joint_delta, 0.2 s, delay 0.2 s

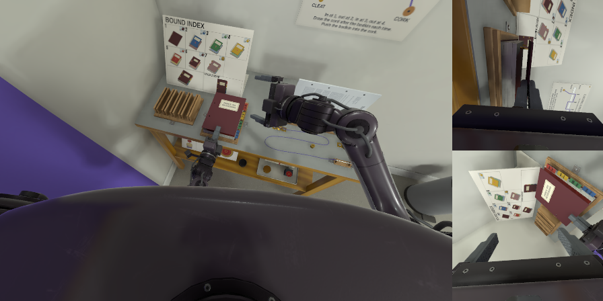R joints 7 34 -15 127 -49 -37 -9, 502 -65 280, 67 56 -50, -60 0 -80, 110. L joints -5 16 -47 78 38 17 -68, 513 70 58, 98 -21 -1, 1 0 100, 2. Torso joints 778. Base. Camera 114 4 707, 42 3 -91, 8 -100 0

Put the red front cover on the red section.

L500503500505494483497498 B500500500
